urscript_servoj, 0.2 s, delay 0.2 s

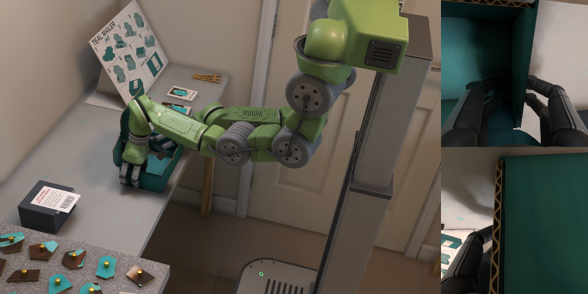R joints -21 -16 22 88 -11 -51 -46, 579 -87 33, 82 0 -58, 0 100 0, 2, tips 19 -10 146, 18 8 145, -18 8 146, -18 -10 146. L joints -13 6 47 42 27 -111 -41, 574 122 20, 10 13 -99, -2 99 13, 4, tips 18 10 143, 18 -9 143, -18 -9 142, -18 10 142. Torso joints 732. Base. Camera 62 1290 1135, 16 -78 -61, -96 -26 7
servoj([-0.3628, -0.2795, 0.3844, 1.5368, -0.1992, -0.8958, -0.7943]) # right
rq_move(250) # right
set_thumb([0.019, -0.010, 0.146]) # right
set_index([0.018, 0.008, 0.145]) # right
set_middle([-0.018, 0.008, 0.146]) # right
set_ring([-0.018, -0.010, 0.146]) # right
servoj([-0.2297, 0.1027, 0.8238, 0.7288, 0.4723, -1.9317, -0.7120]) # left
rq_move(248) # left
set_thumb([0.018, 0.010, 0.143]) # left
set_index([0.018, -0.009, 0.143]) # left
set_middle([-0.018, -0.009, 0.142]) # left
set_ring([-0.018, 0.010, 0.142]) # left
set_torso([0.732])
set_base([0.000, 0.000, 0.0000])

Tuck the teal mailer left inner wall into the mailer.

servoj([-0.3573, -0.2430, 0.3676, 1.5018, -0.2451, -0.8577, -0.7697]) # right
rq_move(255) # right
set_thumb([0.019, 0.019, 0.127]) # right
set_index([0.018, -0.030, 0.118]) # right
set_middle([-0.018, -0.031, 0.117]) # right
set_ring([-0.018, 0.030, 0.117]) # right
servoj([-0.2189, 0.1839, 0.7638, 0.6799, 0.4516, -1.8882, -0.7544]) # left
rq_move(255) # left
set_thumb([0.018, -0.006, 0.135]) # left
set_index([0.018, 0.015, 0.128]) # left
set_middle([-0.018, 0.017, 0.127]) # left
set_ring([-0.018, -0.017, 0.127]) # left
set_base([0.000, 0.000, -0.0001])
